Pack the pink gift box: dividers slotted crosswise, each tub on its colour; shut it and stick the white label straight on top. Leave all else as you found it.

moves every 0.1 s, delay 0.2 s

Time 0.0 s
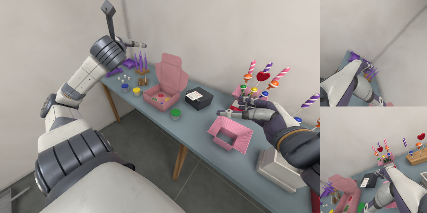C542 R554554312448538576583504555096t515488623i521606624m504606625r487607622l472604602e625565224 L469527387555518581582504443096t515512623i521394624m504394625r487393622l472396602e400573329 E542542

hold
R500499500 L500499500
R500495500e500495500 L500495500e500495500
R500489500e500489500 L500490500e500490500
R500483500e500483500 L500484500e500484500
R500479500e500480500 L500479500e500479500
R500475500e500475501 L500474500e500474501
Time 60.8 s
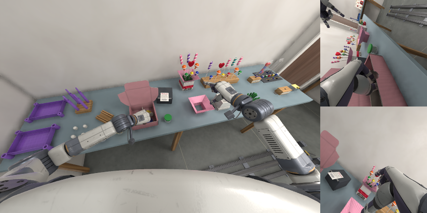C554 R564606352473580554465439571072t515488623i516605624m506544574r490540566l479539560e620606238 L473657339488586550405505468000t515465625i517449625m506455563r490457556l478458551e388610263 E500554

Lt500530500i499463499r500501504l500502503
Li499472499r500503504l501502506
Lt500510500m500500506r500503504
Li500497500r500502504l501501504
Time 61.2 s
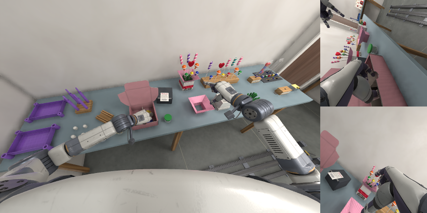C554 R564606352473580554465439571072t515488623i516605624m506544574r490540566l479539560e620606238 L473657339488586550405505468036t515489625i515420626m506456568r490458560l478460554e388610263 E500554

Lr500500502
Lm500500502r500500502
Ll500500501
L500499500r500500502
L500497500r500499501
L500493500
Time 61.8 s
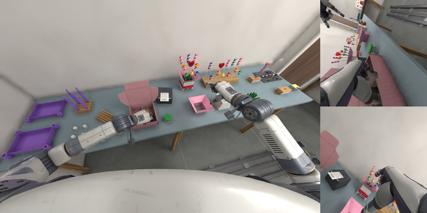C554 R564606352473580554465439571072t515488623i516605624m506544574r490540566l479539560e620606238 L473657339488586550405505468045t515495625i515412626m506457574r490461565l479461559e388610263 E500554

L499487500500499499500
L499481500
L498476500498496499500
L496475499496491499500
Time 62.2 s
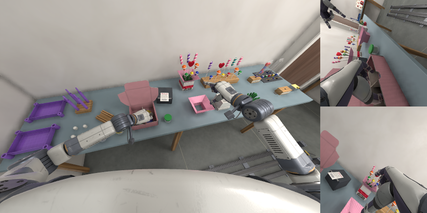C554 R564606352473580554465439571072t515488623i516605624m506544574r490540566l479539560e620606238 L473655339488586550405505468045t515495625i515412626m506457574r490460566l479461560e387610264 E500554

L493477498493485497500
L489483496490480495500
L484488495488476494500
L481492494488474493500
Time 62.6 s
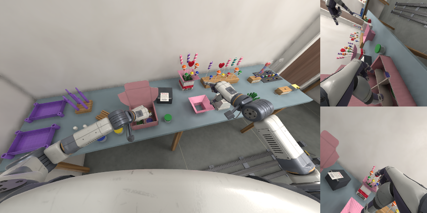C554 R564606352473580554465439571072t515488623i516605624m506544574r490540566l479539560e620606238 L471646339485588544409506458045t515495625i515412626m506457574r490460566l479461560e387609265 E500554

L478494493489473492500
L476496492489472490500
L473497491490472489500
L473499491491473489500
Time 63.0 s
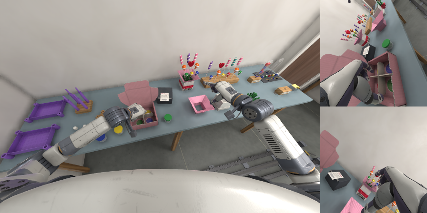C554 R564606352473580554465439571072t515488623i516605624m506544574r490540566l479539560e620606238 L464642336483595525428505430045t515495625i515412626m506457574r490460566l479461560e388611262 E500554

L472500491492473488500
L472501490493472487500
L472501490495472487500e490496472
L472502489496473486500e491496470
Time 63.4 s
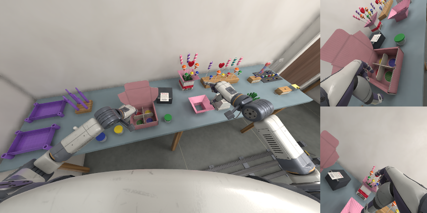C554 R564606352473580554465439571072t515488623i516605624m506544574r490540566l479539560e620606238 L454642331492599508459504409045t515495625i515412626m506457574r490460566l479461560e386612254 E500554

L472504489497473486500e492496467
L473506489498473486500
L475506489500472486500
L476507489501472486500
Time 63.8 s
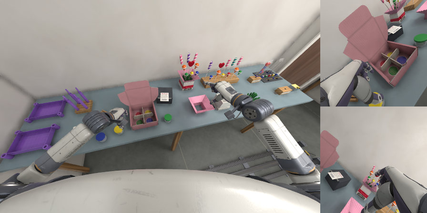C554 R564606352473580554465439571072t515488623i516605624m506544574r490540566l479539560e620606239 L444642327509600502495502400045t515495625i515412626m506457574r490460566l479461560e382610242 E500554

L479509490502474486500
L483509492503477488500
L488508494503481491500
L493506496502487494500
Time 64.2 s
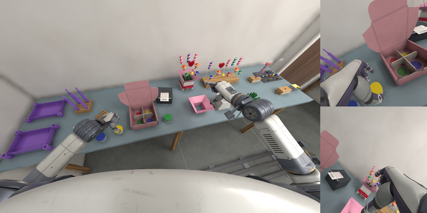C554 R564606352473580554465439571072t515488623i516605624m506544574r490540566l479539560e620606239 L436645323526596509531501405045t515495625i515412626m506457574r490460566l479461560e384611227 E500554

L496504498501492497500
L498502499
hold
hold
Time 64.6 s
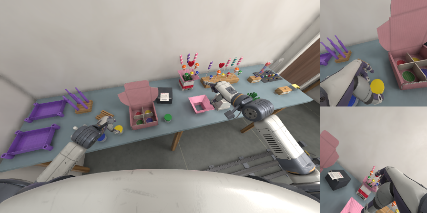C554 R564606352473580554465439571072t515488623i516605624m506544574r490540566l479539560e620606239 L433647322532593518549500413045t515495625i515412626m506457574r490460566l479461560e389614218 E500554

hold
L500503500
L500506500
L500511499
L500514499
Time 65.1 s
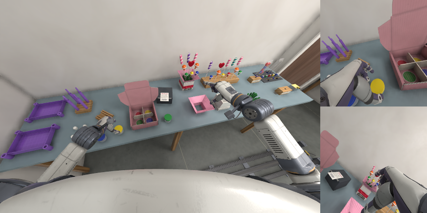C554 R564606352473580554465439571072t515488623i516605624m506544574r490540566l479539560e620606239 L432648322532593518549500413045t515495625i515412626m506457574r490460566l479461560e390614218 E500554

L500517499
L500517500501500499500
L500514500
L500509500
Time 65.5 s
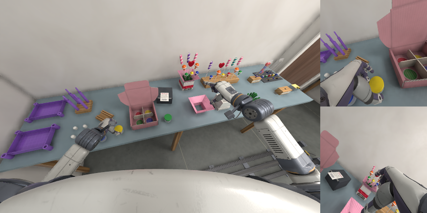C554 R564606352473580554465439571072t515488623i516605624m506544574r490540566l479539560e620606239 L433653321532593518549500413045t515495625i515412626m506457574r490460566l479461560e392615216 E500554

L500504500
hold
hold
hold
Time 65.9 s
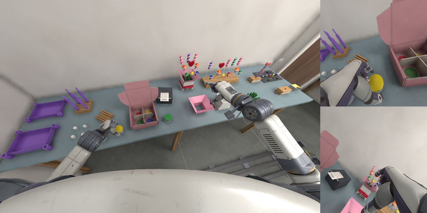C554 R564606352473580554465439571072t515488623i516605624m506544574r490540566l479539560e620606239 L432657321533593519549500413045t515495625i515412626m506457574r490460566l479461560e393615215 E500554

Rt500511501i499489501 Lt500497500i500504500
hold
Rt500513501i500487501 L500500500
Rt500503501i500497501 Lt500497500i500504500
Rt500508501i500491501m500500498r500500498l500501498 Li500504500
Rt500501500i500499500m500499500r500500499l500500499 Lt500497500i500504500
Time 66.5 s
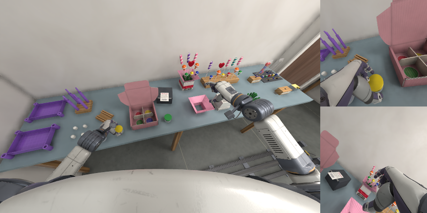C554 R564606352473580554465439571053t515500624i515592625m506544574r490540566l479539560e620606239 L433657321533593519549500413040t515492625i515416626m506457574r490460566l479461560e393615215 E500554

Rt500506500i500495500m500500499 Lt500497500i500504500
Rt500507500i500494500m500500497r500501498l501501498 Lt500497500i500505500
Rt500510500i501490500m500500497r500500497l501501497 Lt500497500i500505500
Rt500498500i500501500m500500502r500500501l500500501 Lt500497500i500506500
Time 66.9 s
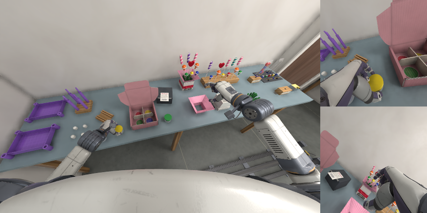C554 R564606352473580554465439571046t515505625i515588626m506544573r490540565l478539559e620606239 L432657321533593519549500413035t515489625i515421626m506457574r490460566l479461560e393615215 E500554

Rt500496499i500506499r500500502l500500502 Lt500500499i500501500
Rr500500502l500500502 Lt500496499i500505499m500500499r500500499l500500499
Rr500500501 Lt501491499i501509498m500500497r500500497l500500498
Rr500500501 Lt500488499i501511498l501500497
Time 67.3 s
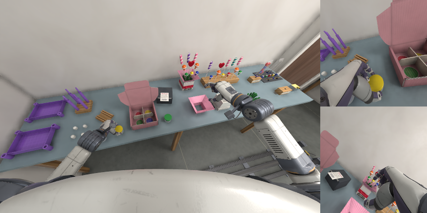C554 R564606352473580554465439571044t515506625i515587626m506544574r490540565l478539559e620606239 L432657321533593519549500413033t515488624i515424626m506457574r490460566l479461560e393615215 E500554

R497502500498499500500 L500498500m500500497r500500497
R492506499496499499500 L500494500t500487499i501511498m500500497r500500497l501499497
R483513498492498499500 L502485502500498500500t501487499m500500497
R473521497488498498500 L506475505500496500500m500500497r500500497l500500498e502505512
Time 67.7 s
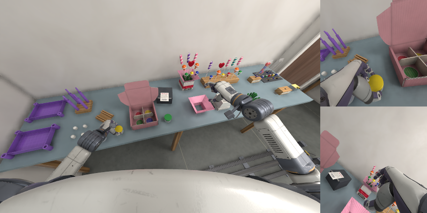C554 R563606352473580553464440572046t515505624i515589625m506544574r490540566l479540559e620606239 L433656321533593519549500413030t515487624i515426625m507457571r490460563l479461557e393615215 E500554

R461530496484497498500 L514466511500493500500m500500497r500500497l500500498
R452538495482497497500 L523460517500491500500
R447542495482496497500 L532461524500488500500i501512498m500500497r500499497l500499498
R445544494482496497500e461526529 L540466529499486500500
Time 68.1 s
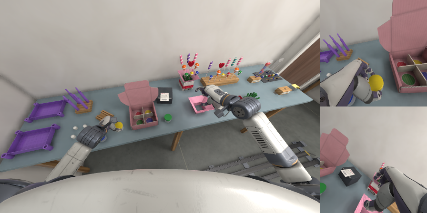C554 R552616350474589538461454580046t515505624i515589625m506544574r490540566l479540559e617610245 L436646324532593521555500416030t515486624i515426625m507456567r491460559l479460554e394618219 E500554

R444544494482496497500 L547475534499485500500
R444544493481497497500 L550483538500485500500m500499498r499499499l500499499
R447541494482497496500 L551492540500485500500e562511560
R453537495483497496500 L550500541500486500500e558503553
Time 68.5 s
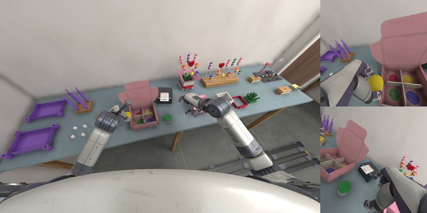C554 R531633347476596515455476586046t515505624i515589625m506544574r490540566l479540559e603620256 L451635336527593526569500428030t515486624i515426625m507456565r491459557l479460552e412630241 E500554

R463529496486497497500 L546506539500487500500m500499499r500498499l500499499e552498544
R475520497489497498500 L540511536500489500500
R486511498493498499500 L531512529500491500500
R494504499 L521511520500494500500
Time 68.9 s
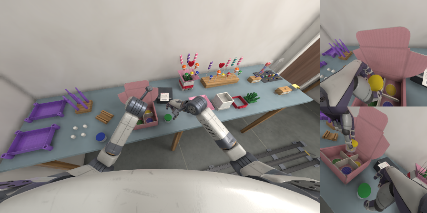C554 R515646344481598493451496587046t515505624i515589625m506544574r490540566l479540559e588625266 L469635351522593530581500442030t515486624i515426625m507455563r490457556l478458551e434632261 E500554

L510508511
L504504505501499500500
hold
L500500500
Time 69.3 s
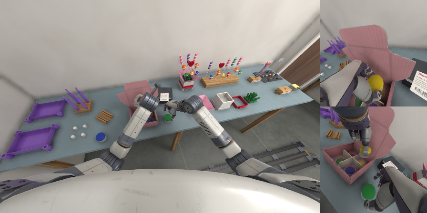C554 R512648343482598489450501587046t515505624i515589625m506544574r490540566l479540559e585625269 L476638358520593531585500448031t515486624i515426625m507455562r490457556l478458551e444631268 E500554

hold
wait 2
R500503500 L499503500
R500506501 L499508501
R500511501 L500515501499499500500
